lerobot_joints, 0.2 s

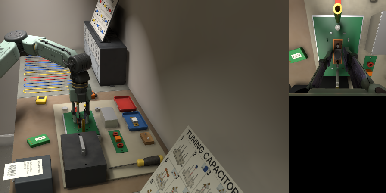R joints -69 102 82 125 -104 -89 33, 609 34 73, -1 0 -100, 100 0 -1, 33. Torso joints 618. Base. Camera 473 -1078 750, 31 84 -45, 95 -31 7
{"j1.pos": -69.1, "j2.pos": 101.9, "j3.pos": 82.4, "j4.pos": 125.0, "j5.pos": -104.3, "j6.pos": -89.5, "j7.pos": 33.3, "grip.pos": 27, "t1.pos": 617.8, "forward.pos": 0.0, "left.pos": 0.0, "turn_left.pos": 0.0}

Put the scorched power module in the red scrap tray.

{"j1.pos": -69.1, "j2.pos": 101.9, "j3.pos": 82.4, "j4.pos": 125.0, "j5.pos": -104.3, "j6.pos": -89.5, "j7.pos": 33.3, "grip.pos": 10, "t1.pos": 617.8, "forward.pos": 0.1, "left.pos": 0.0, "turn_left.pos": 0.0}
